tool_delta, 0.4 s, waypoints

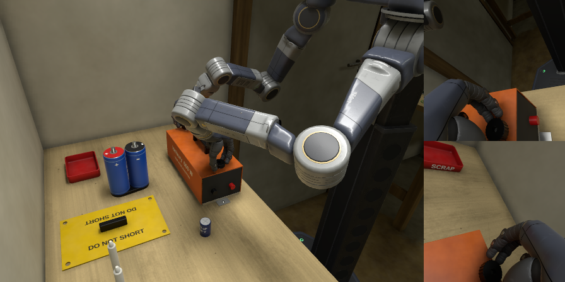R -81 483 915, 0 100 -1, -91 0 41, 35, tips 15 22 124, 24 72 125, 6 72 125, -10 40 65, -21 39 59. L 35 483 685, 0 100 -1, -58 0 -82, 35, tips 15 -22 125, 24 -71 125, 7 -72 125, -10 -41 66, -21 -39 59. Base. Camera 611, 1 51 86, 100 -3 0

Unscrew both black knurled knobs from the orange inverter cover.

R500499499500499517499t500500500i500499500m500500500r500500500l500500500 L500499499500499517499t501500500i500500500r500501500l501501500 B500500500
